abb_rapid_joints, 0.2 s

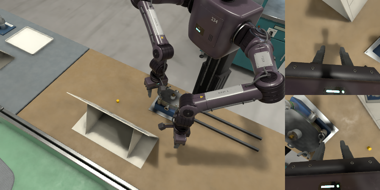R joints 105 4 -117 94 -63 13 -76, 440 26 124, 0 1 -100, 97 -25 0, 42. L joints 104 47 -127 92 -63 9 -84, 506 298 91, -1 0 -100, -60 -80 1, 40. Torso joints 861. Base. Camera 971 598 1088, -38 -49 -78, -82 56 5
T_ROB_R: MoveAbsJ [104.8,4.2,-117.4,93.7,-62.5,12.6,-76.4], vmax, fine, tool0;
T_ROB_R: g_MoveTo 42.2;
T_ROB_L: MoveAbsJ [103.8,47.5,-126.8,91.7,-63.1,8.6,-83.5], vmax, fine, tool0;
T_ROB_L: g_MoveTo 40.4;
Set_torso [861.3];
Set_base [0.0,0.0,0.0];

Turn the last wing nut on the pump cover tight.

T_ROB_R: MoveAbsJ [104.4,-0.2,-116.5,92.0,-63.1,13.4,-76.8], vmax, fine, tool0;
T_ROB_R: g_MoveTo 42.8;
T_ROB_L: MoveAbsJ [103.8,47.7,-126.9,91.7,-63.0,8.6,-83.7], vmax, fine, tool0;
Set_base [-0.1,-0.1,0.0];
